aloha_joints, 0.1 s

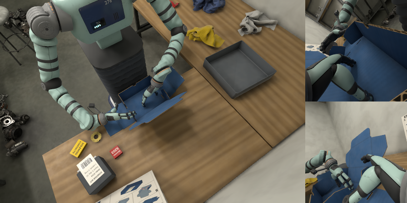R joints 7 30 -21 84 147 -67 -18, 374 -116 920, -30 93 -23, 88 36 32, 81, tips 12 -31 89, 18 110 90, 4 111 91. L joints 28 28 -48 101 70 -69 -10, 376 23 852, 10 -1 -100, -16 99 -2, 81, tips 13 10 102, 18 -90 104, 3 -90 105. Torso joints 339. Base. Camera 791 -159 1710, -41 19 -89, 53 84 -6
[0.494, 0.493, -0.839, 1.770, 1.222, -1.209, -0.179, 1.00, 0.013, 0.010, 0.102, 0.018, -0.090, 0.104, 0.003, -0.090, 0.105, 0.130, 0.531, -0.364, 1.469, 2.561, -1.167, -0.314, 1.00, 0.012, -0.031, 0.089, 0.018, 0.110, 0.090, 0.004, 0.111, 0.091, 0.339, 0.000, 0.000, 0.000]

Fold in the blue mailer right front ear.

[0.488, 0.488, -0.845, 1.744, 1.218, -1.199, -0.198, 0.89, 0.015, 0.005, 0.103, 0.018, -0.090, 0.104, 0.004, -0.080, 0.107, 0.105, 0.519, -0.376, 1.477, 2.531, -1.121, -0.298, 0.99, 0.012, -0.031, 0.089, 0.018, 0.110, 0.090, 0.004, 0.111, 0.091, 0.339, 0.000, 0.000, 0.000]
